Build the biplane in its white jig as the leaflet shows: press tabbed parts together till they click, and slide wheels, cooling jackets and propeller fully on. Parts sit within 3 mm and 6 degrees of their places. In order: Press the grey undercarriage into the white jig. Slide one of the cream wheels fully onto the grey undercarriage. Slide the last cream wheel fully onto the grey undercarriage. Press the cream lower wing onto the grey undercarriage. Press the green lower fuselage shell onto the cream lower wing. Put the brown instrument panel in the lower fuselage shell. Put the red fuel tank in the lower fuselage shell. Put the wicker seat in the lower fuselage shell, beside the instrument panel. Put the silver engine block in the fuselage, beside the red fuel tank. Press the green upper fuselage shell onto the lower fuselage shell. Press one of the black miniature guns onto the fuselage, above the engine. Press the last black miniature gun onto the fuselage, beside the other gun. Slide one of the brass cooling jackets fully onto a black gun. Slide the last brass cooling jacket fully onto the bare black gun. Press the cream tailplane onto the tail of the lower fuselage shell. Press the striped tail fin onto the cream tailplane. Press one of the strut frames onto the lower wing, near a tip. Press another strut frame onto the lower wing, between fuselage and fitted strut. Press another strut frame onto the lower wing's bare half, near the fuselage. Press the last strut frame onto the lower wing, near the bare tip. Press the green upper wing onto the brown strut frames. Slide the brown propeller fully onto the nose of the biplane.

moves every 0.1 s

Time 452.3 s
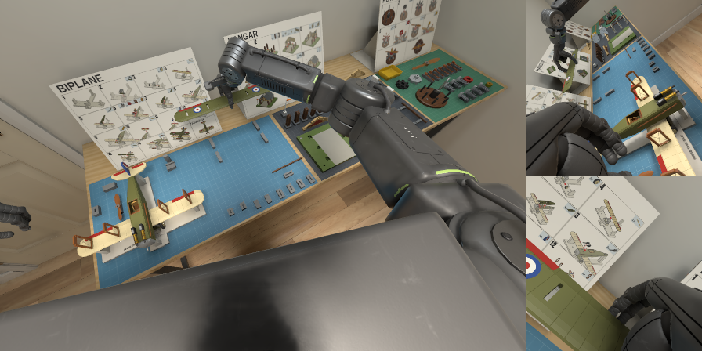C561 R468609380500600499454500589049t513510605i520571606m505571605r492535547l482535543e545567323 L375594270500600500426500432014t512474604i520447605m505447605r492466555l482467550e380537187 E488562

R500498498 B493519514
B491527521
B488535526
B486541531
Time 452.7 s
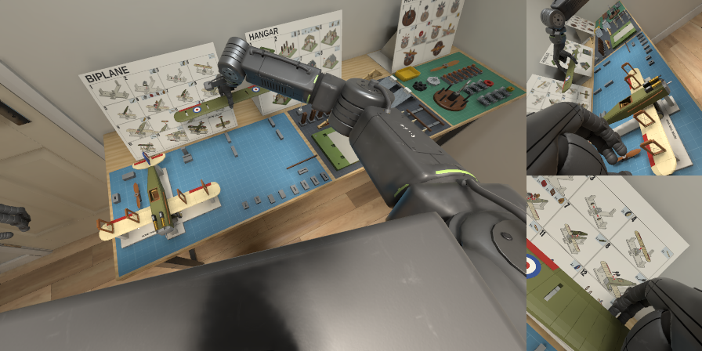C562 R468609380500600499454500589049t513510605i520571606m505571605r492535547l482535543e542567322 L375594269499600500426499432014t512474604i520447605m505447605r492466555l482467550e378537184 E488562

B483547535
B481551539
B480555542
B479558545
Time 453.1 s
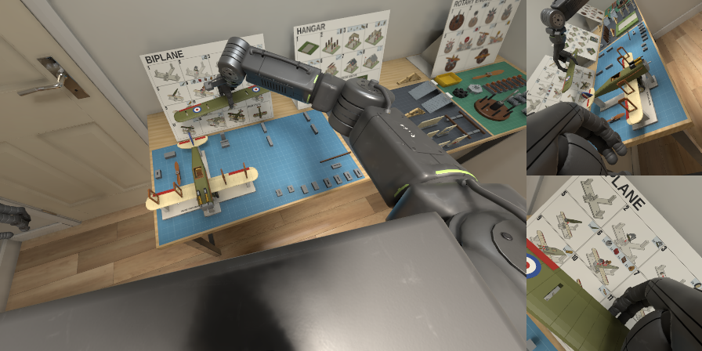C561 R468609380500600499454501589049t513510605i520571606m505571605r492535547l482535543e546567323 L375594270500600500426500432014t512474604i520447605m505447605r492466555l482467550e380537187 E488562

B478561546
B477562547
B477561547
B478560546
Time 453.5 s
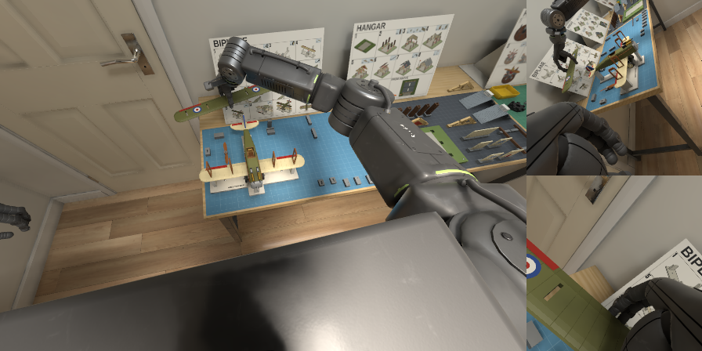C561 R468609380500600499454501589049t513510605i520571606m505571605r492535547l482535543e547567323 L375594270500600500426500432014t512474604i520447605m505447605r492466555l482467550e381537187 E488562

B479558544
B480554541
B481550538
B484545534
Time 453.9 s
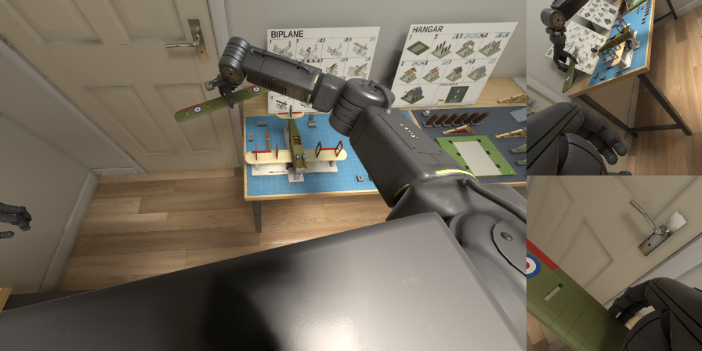C561 R469609380500600499454501589049t513510605i520571606m505571605r492535547l482535543e543567323 L376594270500600500426500432014t512474604i520447605m505447605r492466555l482467550e379537184 E488562

B486539530
B489532525
B491525519
B494518513
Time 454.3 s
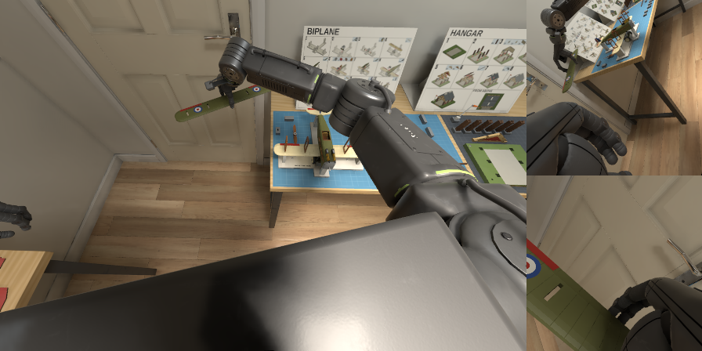C561 R469609381500600500454501589049t513510605i520571606m505571605r492535547l482535543e547567324 L376594270500600500426500432014t512474604i520447605m505447605r492466555l482467550e381537188 E488562

B497509507
hold
hold
hold
